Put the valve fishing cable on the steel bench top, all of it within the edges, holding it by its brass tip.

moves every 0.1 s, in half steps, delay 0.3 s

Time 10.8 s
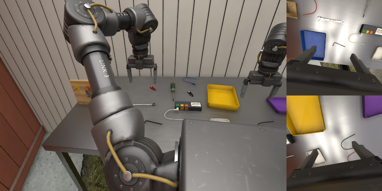C534 R630613399500600500597500478110e654530343 L496590413500600500597500477110e460514362

hold
B500500504
B500500515
B500500531
R496498501 L494500499 B500500546
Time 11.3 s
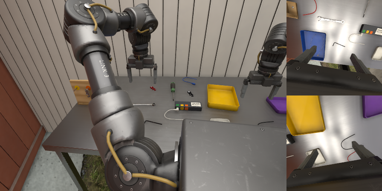C534 R630613400500600500597500478110e654530343 L496590413500600500597500477110e460514362

R493498500 B500500559
R493498500 L493500497 B500500569
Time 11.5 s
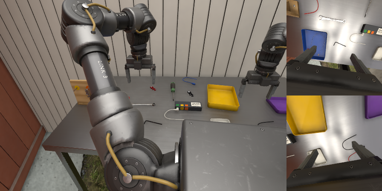C534 R627613401500600500598500480110e652530344 L492589412500600500598500480110e459514361

B500500574
B500500576
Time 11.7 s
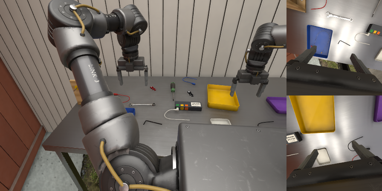C534 R617613406500600500599500487110e647530350 L481589407500600500599500487110e453514355

R500500500 B500500574
B500500570
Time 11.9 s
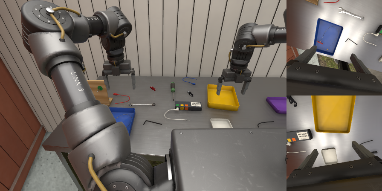C534 R601613412500600500600500497110e638530359 L466590399500600500600500497110e444514345

B500500561
B500500550
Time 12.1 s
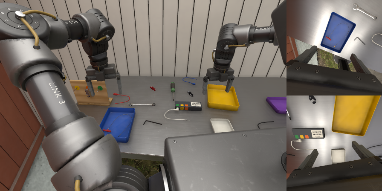C534 R584613417500600500600500508110e627530368 L452590389500600500600500508110e436514332

R504500499 B500500536
L504500502 B500500519
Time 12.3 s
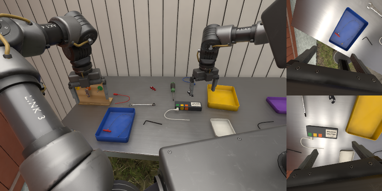C534 R569613419500600500598500518110e615530375 L440590378500600500598500518110e429514320

R506500501
R507500503 L506500506
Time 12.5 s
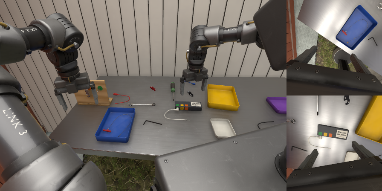C534 R558613420500600500597500525110e606530379 L432590370500600500597500524110e425514310

L504498502
hold
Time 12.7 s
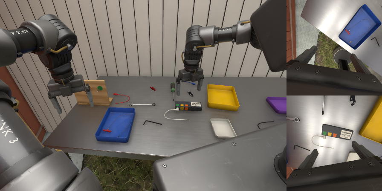C534 R555612420500600500596500527110e602530381 L430590368500600500596500526110e423514306

hold
hold
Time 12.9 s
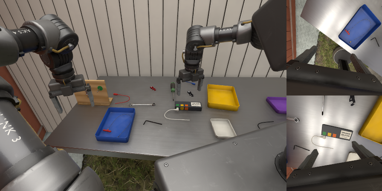C534 R555613420500600500596500527110e603530381 L431590368500600500596500526110e423514306

hold
hold
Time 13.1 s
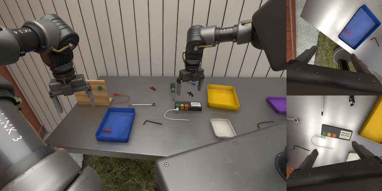C534 R556613420500600500596500526110e603530381 L431589368500600500596500526110e424514306

L518516505500512500487
L536534510502526499466
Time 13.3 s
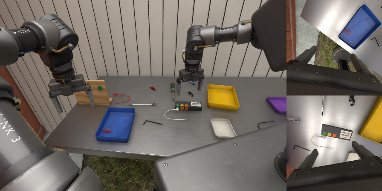C534 R555612420500600500596500526110e603530381 L430590368500600500596500526110e424514306

L553552515502540499500
L563562518504546499460
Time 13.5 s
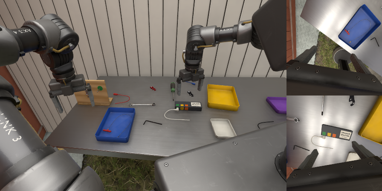C534 R556613420500600500596500526110e603530381 L431590368500600500597500526110e424514306

L567572517504548499464
L569578516502548499462e511528541
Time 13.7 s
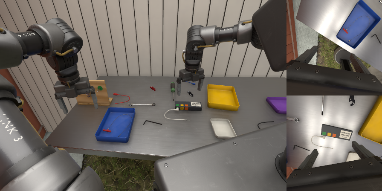C534 R556612420500600500596500526110e603530381 L435594369500600500599500516100e424515308

L564584517500546500500e516534549
L562586516500542500477e513550554
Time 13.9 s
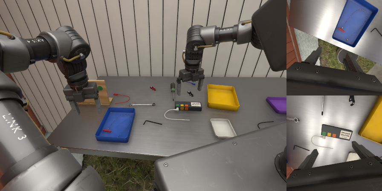C534 R556613420500600500596500526110e603530381 L441600371500600501600500500071e424518310

L556582515501538502500e509556552
L547576512501534502492e512548547
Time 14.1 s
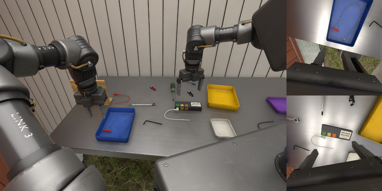C534 R556612420500600500596500526110e603530381 L447608373501600501599499484043e424521314

L538562510501528502500
L529548507500522500500
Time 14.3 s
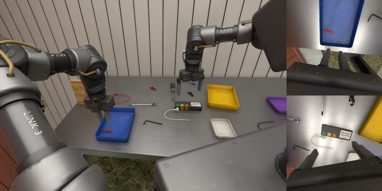C534 R556613420500600500596500526110e603530381 L453616374501600501596500471027e426525319

L518526505500512500500
hold
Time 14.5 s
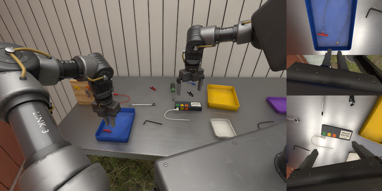C534 R555613420500600500596500526110e603530381 L458623375500600501592501460019e427530324

hold
hold
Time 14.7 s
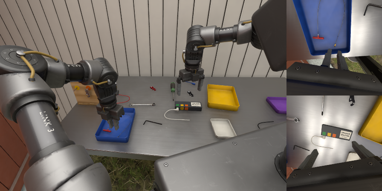C534 R556613420500600500596500526110e603530381 L460628376500600501589501454019e429532327

hold
hold
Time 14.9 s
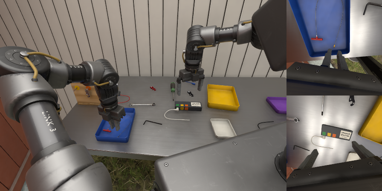C534 R556613420500600500596500526110e603530381 L461628376500600501588501453019e429533328

L502516499498498501500
L502532499498496501500
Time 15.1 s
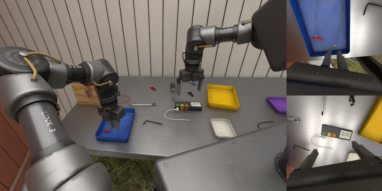C534 R556613420500600500596500526110e603530381 L461628376500600501588501453019e429533328

L502550499
L501554502500496500500
L500554500
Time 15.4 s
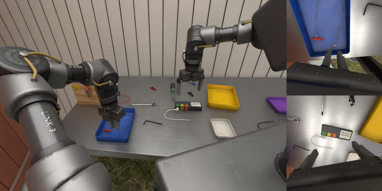C534 R556613420500600500596500526110e603530381 L461629376500600501589501454019e429534328

L500548500
L500538500e494534509
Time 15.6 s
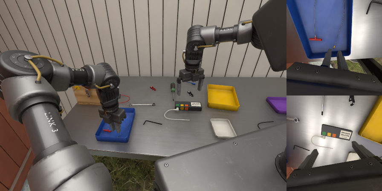C534 R556613420500600500596500526110e603530381 L461633376499600500589501455019e429537330

L502526499e492532506
L500514500
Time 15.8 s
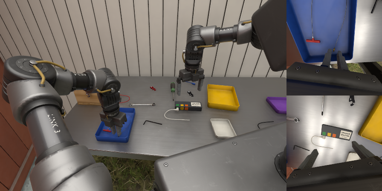C534 R556613420500600500596500526110e603530381 L461639376500600500590501456019e429540332

hold
hold
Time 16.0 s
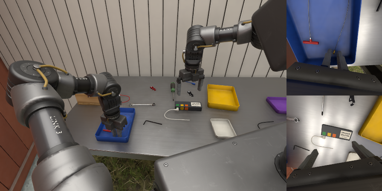C534 R556613420500600500596500526110e603530381 L461643376499600500590501456019e429544333

hold
hold
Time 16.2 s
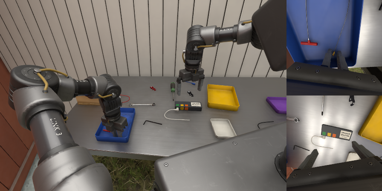C534 R556613420500600500596500526110e603530381 L461644376500600500590501456019e428546333

L499500498
L499498498500500500481
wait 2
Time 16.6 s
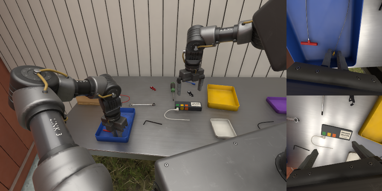C534 R556613420500600500596500526110e603530381 L461644376500600500590501456019e428546333

hold
hold
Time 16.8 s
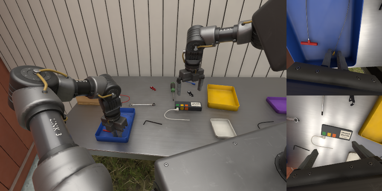C534 R556613420500600500596500526110e603530381 L461644376500600500590500456016e428546333

hold
L500496500
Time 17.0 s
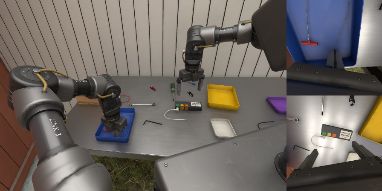C534 R556613420500600500596500526110e603530381 L461644376500600500590500456004e428546333

L500480500
L500460500
L500434500
L497414499502500499500
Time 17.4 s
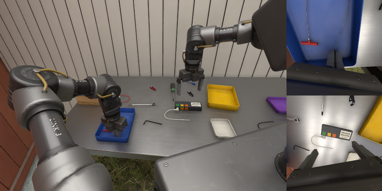C534 R556613420500600500596500526110e603530381 L461644376500600500590501456004e428546333

L491400497503494493500e486440458
L481394493503488486500
